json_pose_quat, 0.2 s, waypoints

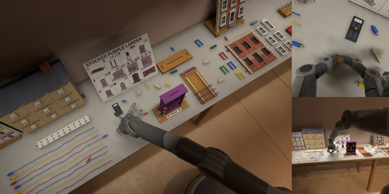R 893 197 45, 44 0 -90, 13 -99 7, 13, tips 0 -19 176, 30 122 159, 0 17 178, -30 120 161. Base. Camera 545 342 1300, 28 -26 -92, -68 -74 0
{"arm": {"position": [0.893, 0.197, 0.045], "rotation": [0.019, 0.971, 0.073, 0.226], "gripper": 0.013, "thumb": [0.000, -0.019, 0.176], "index": [0.030, 0.122, 0.159], "middle": [0.000, 0.017, 0.178], "ring": [-0.030, 0.120, 0.161]}, "base": [0.000, 0.000, 0.000]}

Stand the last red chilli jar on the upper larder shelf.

{"arm": {"gripper": 0.000, "thumb": [0.000, -0.016, 0.175], "index": [0.030, 0.116, 0.164], "middle": [0.000, 0.013, 0.176], "ring": [-0.030, 0.115, 0.165]}}
